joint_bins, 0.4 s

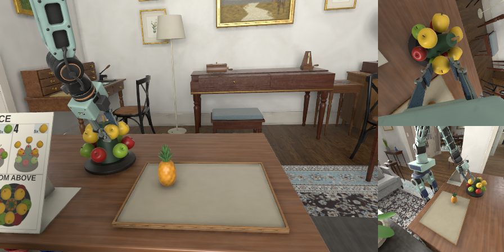R joints 20 39 25 119 39 -16 51, 615 16 162, 60 3 -80, 79 -14 59, 50. Torso joints 423. Base. Camera -77 -361 417, 93 14 -33, 14 -99 -5

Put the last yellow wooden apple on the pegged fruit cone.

124 133 126 123 130 126 127 79 128 128 128 128
